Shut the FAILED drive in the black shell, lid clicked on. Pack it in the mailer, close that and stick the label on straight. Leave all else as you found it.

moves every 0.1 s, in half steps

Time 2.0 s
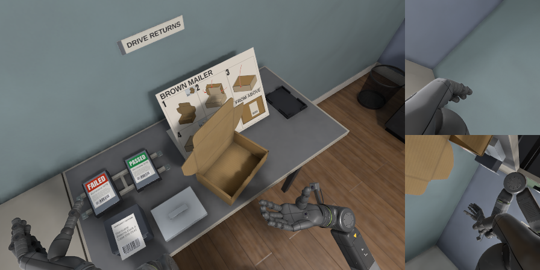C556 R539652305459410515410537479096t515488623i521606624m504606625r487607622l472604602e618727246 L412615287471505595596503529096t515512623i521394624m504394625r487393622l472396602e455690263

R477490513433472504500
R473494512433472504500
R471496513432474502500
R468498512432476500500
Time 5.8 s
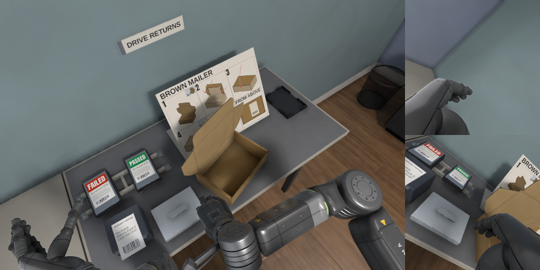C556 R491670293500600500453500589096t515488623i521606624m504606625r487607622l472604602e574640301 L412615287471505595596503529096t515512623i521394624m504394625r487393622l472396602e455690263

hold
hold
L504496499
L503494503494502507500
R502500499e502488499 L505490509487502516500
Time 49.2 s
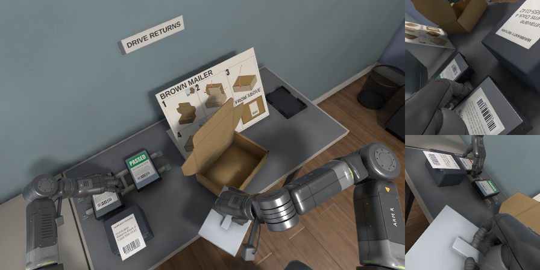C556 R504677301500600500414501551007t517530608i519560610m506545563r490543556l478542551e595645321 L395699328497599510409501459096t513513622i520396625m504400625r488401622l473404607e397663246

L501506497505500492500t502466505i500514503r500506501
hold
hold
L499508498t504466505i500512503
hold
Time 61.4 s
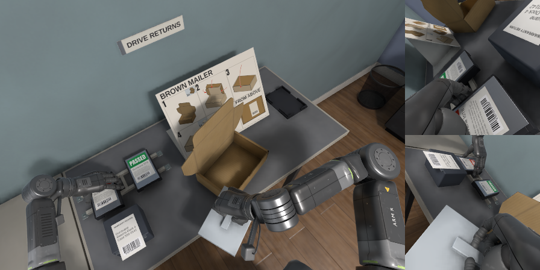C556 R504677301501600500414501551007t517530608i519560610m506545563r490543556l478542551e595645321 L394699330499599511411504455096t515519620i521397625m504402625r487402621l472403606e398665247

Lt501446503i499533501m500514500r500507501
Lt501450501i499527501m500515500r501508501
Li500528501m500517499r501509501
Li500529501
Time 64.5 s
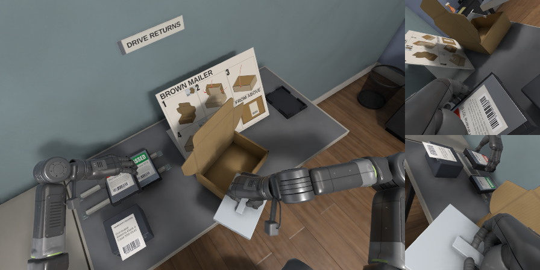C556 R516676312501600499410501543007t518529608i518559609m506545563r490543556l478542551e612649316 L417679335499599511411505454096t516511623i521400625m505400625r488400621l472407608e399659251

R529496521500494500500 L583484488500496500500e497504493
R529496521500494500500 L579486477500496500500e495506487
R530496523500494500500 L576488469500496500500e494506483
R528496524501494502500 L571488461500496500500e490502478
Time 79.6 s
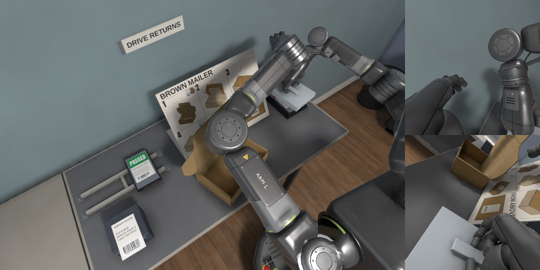C556 R577688434501600500418501443007t516530608i519560609m506545563r490543556l478542551e649656399 L561644430504595532488532406096t515529613i521377613m504377615r488377611l471381590e504619333

R482532513
R497524503
R499514498
hold
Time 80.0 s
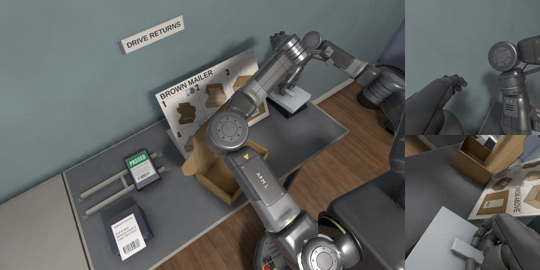C556 R576693435501600500418501442007t516530608i519560609m506545563r490543556l478542551e645658398 L561644430504595531488532406096t515529613i521377613m504377615r488377611l471381590e504618333

R499500498t501512493i503481486
R501498497
L499498496
hold
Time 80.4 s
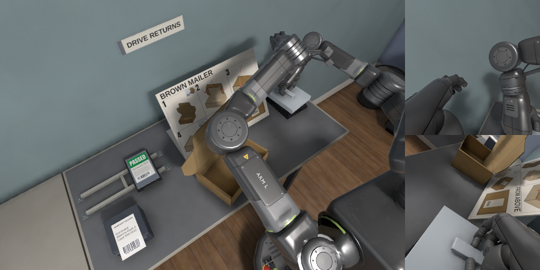C556 R576693435501600500418501442007t517530608i519560609m506545563r490543556l478542551e646658398 L561644430504595531488532406096t515529613i521377613m504377615r488377611l471381590e504619333

hold
R499498496500504500500
R499500498497508499500
R501504497496514500500
R500504496496516500500
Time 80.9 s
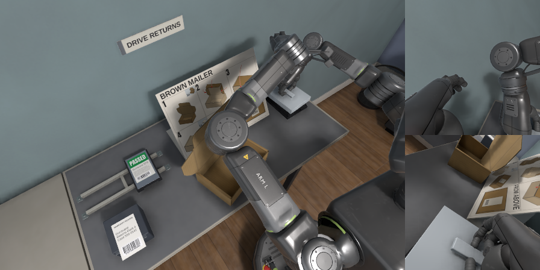C556 R576693435501600499415501447007t517530608i519560609m506545563r490543556l478542551e647659398 L561644430504595531488532406096t515529613i521377613m504377615r488377611l471381590e504619333

R500502496497514499500
R499498498
R499498498
hold
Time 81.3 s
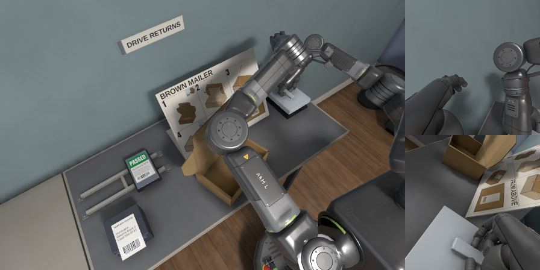C556 R576694435502600497412500452007t517530608i519560609m506545563r490543556l478542551e648660398 L561644430504595531488532406096t515529613i521377613m504377615r488377611l471381590e504619333

hold
hold
R501502497
R501508497501498502500
R501516497
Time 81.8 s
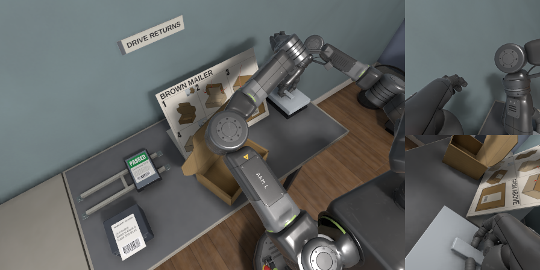C556 R576696435501600498413500451007t517530608i519560609m506545563r490543556l478542551e648661398 L561644430504595531488532406096t515529613i521377613m504377615r488377611l471381590e504619333

R501518497
R501518497
R499516498
R499512496t502512492
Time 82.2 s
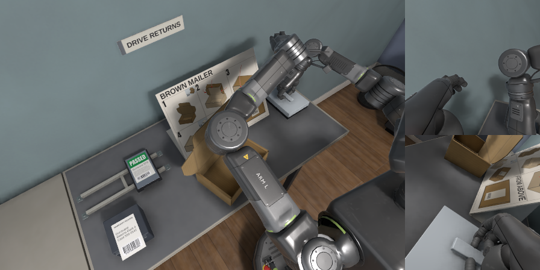C556 R576700435501600497413500451007t517530608i519560609m506545563r490543556l478542551e649663398 L561644430504595531488532406096t515529613i521377613m504377615r488377611l471381590e504619333

R499506496
hold
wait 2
R499502498t502514492i504479485
R499506498t502515491i504479484
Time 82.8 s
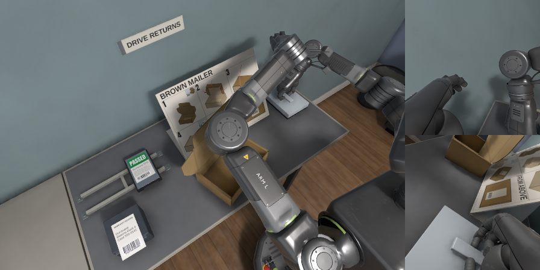C556 R576700435501600497413499451007t517530608i519560609m506545563r490543556l478542551e649663398 L561644430504595531488532406096t515529613i521377613m504377615r488377611l471381590e504619333

R499514496e497500499
R499522498
R501528497
R501536497t502517490i504480487
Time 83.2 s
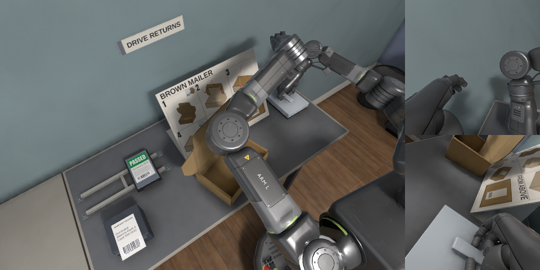C556 R576701435500600498413499451008t517530607i519560608m506545563r490543556l478542551e649663398 L561643430504595532488532406096t515529613i521377613m504377615r488377611l471381590e504618333

R499538498
R499540498
hold
hold
hold
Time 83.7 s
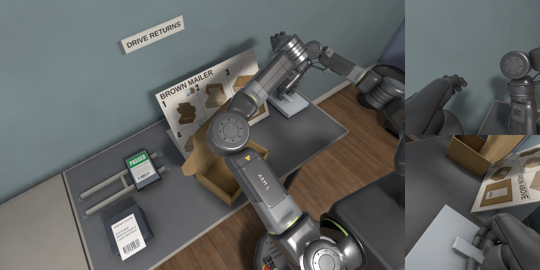C556 R576701435499600498413499451008t516530606i518561607m506545563r490543556l478542551e648663398 L562644430504595531488532406096t515529613i521377613m504377615r488377611l471381590e504619334

R499518496
R499500496
R499486496
R499478496
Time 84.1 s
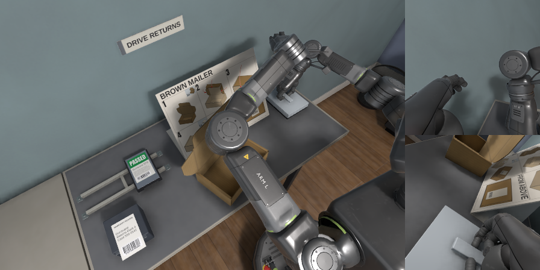C556 R576701435501600497413500451007t516530608i518560609m506545563r490543556l478542551e648663398 L561644431504595531488531406096t515529613i521377613m504377615r488377611l471381590e504619333

R499476496
hold
hold
hold
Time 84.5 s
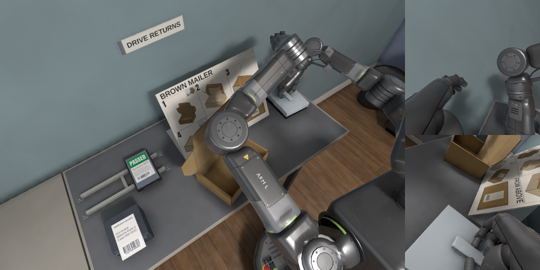C556 R576698435501600498413500451007t518530608i518560609m506545563r490543556l478542551e649662398 L561643430504595532488532406096t515529613i521377613m504377615r488377611l471381590e504618333

hold
hold
hold
R501498497
hold
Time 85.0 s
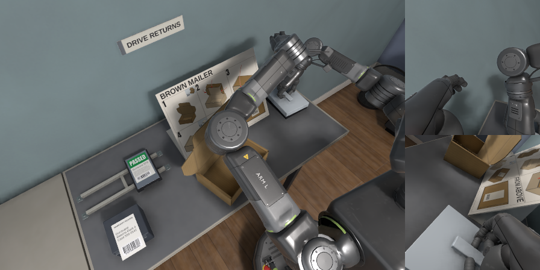C556 R576698435501600498413500451007t518530608i518560609m506545563r490543556l478542551e649662398 L561644430504595531488532406096t515529613i521377613m504377615r488377611l471381590e504618333

hold
R499500498
hold
Ri505479485
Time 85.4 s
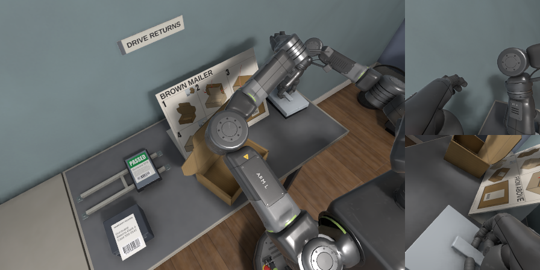C556 R576698435501600497413500451007t518530608i518560609m506545563r490543556l478542551e649662398 L561644430504595531488532406096t515529613i521377613m504377615r488377611l471381590e504618333

R499496498500498500500t500515490i504480486
R499492496499492498500
R499490496499492498500t500514491i504481487
hold
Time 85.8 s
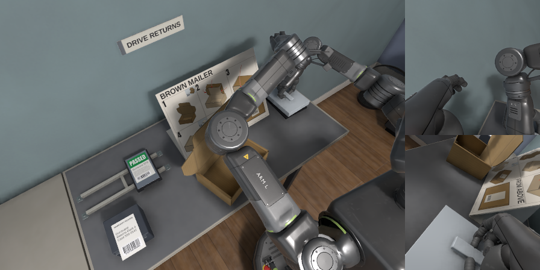C556 R576697435502600497415500448007t518530608i519560609m506545563r490543556l478542551e647661398 L561644430504595531488532406096t515529613i521377613m504377615r488377611l471381590e504618333

R499496498500498500500
hold
Rt500513492i504482488
hold
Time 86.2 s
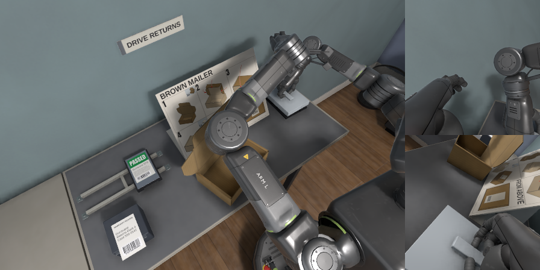C556 R576697435502600497415500447007t518530608i518560609m506545563r490543556l478542551e646661398 L561644430504595531488532406096t515529613i521377613m504377615r488377611l471381590e504618333

R501500497500502500500
R501502497500504500500
R501506497
R499510498
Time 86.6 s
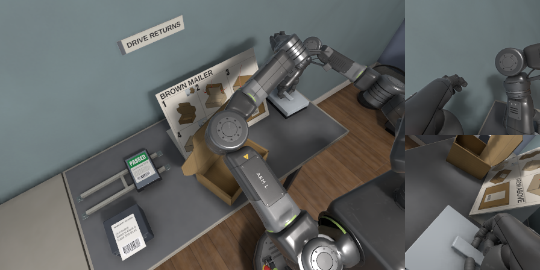C556 R576698435502600497414500449007t518530608i518560609m506545563r490543556l478542551e647661398 L561644430504595531488532406096t515529613i521377613m504377615r488377611l471381590e504618333

R499512498
R499510498
R501506497
hold
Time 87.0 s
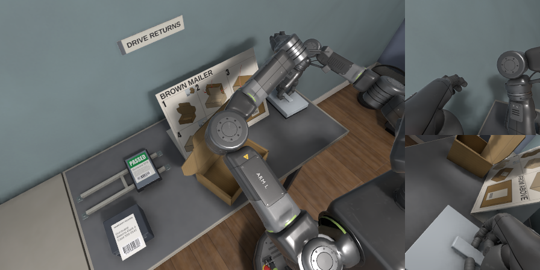C556 R576700435501600497414500449007t518530608i518560609m506545563r490543556l478542551e647662398 L561644430504595531488532406096t515529613i521377613m504377615r488377611l471381590e504618333

hold
R499504498
R499508498
R499514498t499512492i504482488
R501522497
R500530496
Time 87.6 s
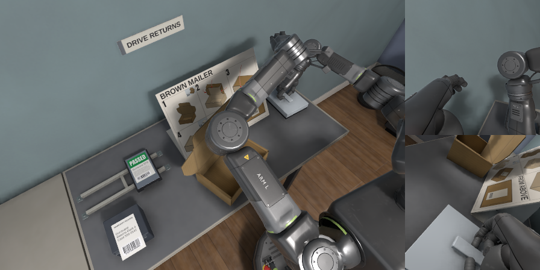C556 R576700435501600497414499449007t518530607i518560608m506545563r490543556l478542551e647663398 L561643430504595532488532406096t515529613i521377613m504377615r488377611l471381590e504618333

R500536496
R500540496499500498500t501512493i504482490
R501540497
hold
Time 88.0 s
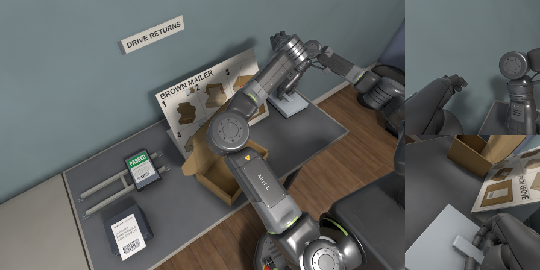C556 R576701435499600498414498449008t518530606i518561607m506545563r490543556l478542551e647663397 L561644430504595532488532406096t515529613i521377613m504377615r488377611l471381590e504619333

hold
R500520496
R500504496
R499496496e503492501
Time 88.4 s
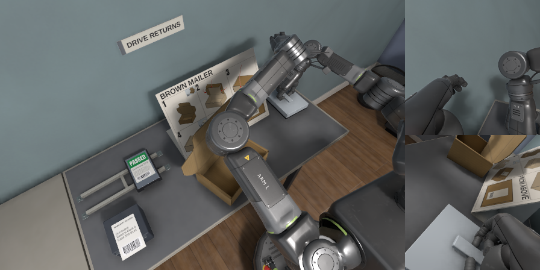C556 R576701435501600497414499449008t518530606i518561608m506545563r490543556l478542551e647663398 L561644430504595531488532406096t515529613i521377613m504377615r488377611l471381590e504619333

R499490496
R500490496
hold
hold
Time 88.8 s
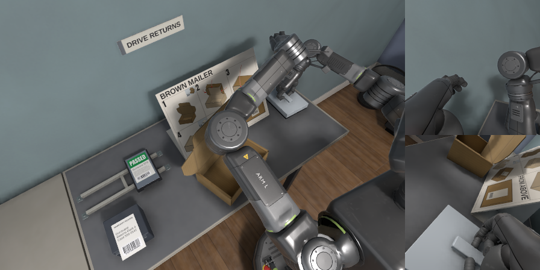C556 R576701435501600497414500449007t518530608i518560609m506545563r490543556l478542551e647662398 L561644430504595531488532406096t515529613i521377613m504377615r488377611l471381590e504618333

hold
R500496496t501515490i504481487
R500498496t501516490i504480487
R502500493500502500500
R505500490500506500500
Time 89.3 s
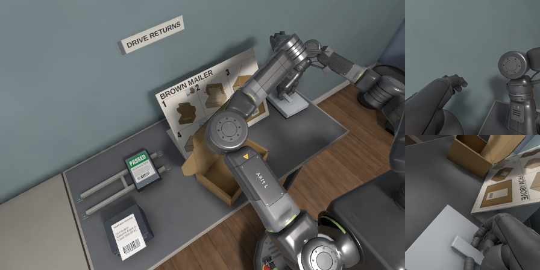C556 R576701435501600497414499450007t518530608i519560609m506545563r490543556l478542551e648662398 L561644430504595531488532406096t515529613i521377613m504377615r488377611l471381590e504618333

R510500481500512500500
R517500472500516500500
R525500463499522498500
R528500455499528498500
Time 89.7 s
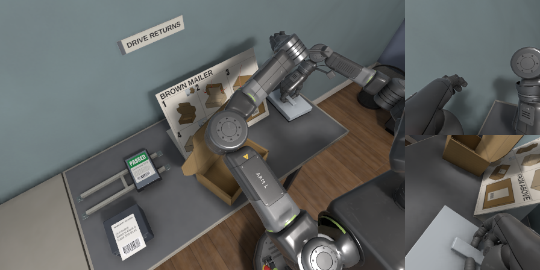C556 R580701430501600497408499461007t517530608i519560609m506545563r490543556l478542551e657665397 L561644430504595531488532406096t515529613i521377613m504377615r488377611l471381590e504618333

R530500448500532500500
R528500443500534500500e583506482
R525500441500534500500
R522500438499536498500
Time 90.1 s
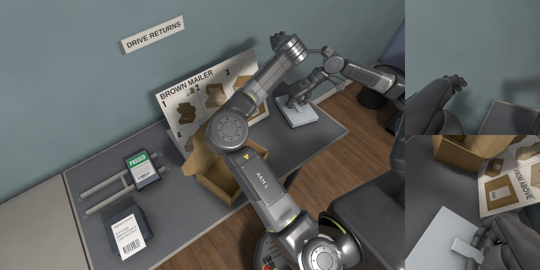C556 R585701419499600497401499483007t516530608i519560609m506545563r490543556l478542551e674666393 L561644430504595531488532406096t515529613i521377613m504377615r488377611l471381590e504619333

R517500436499538498500
R510500436500538500500
R506500436500540500500
R501500435500542500500
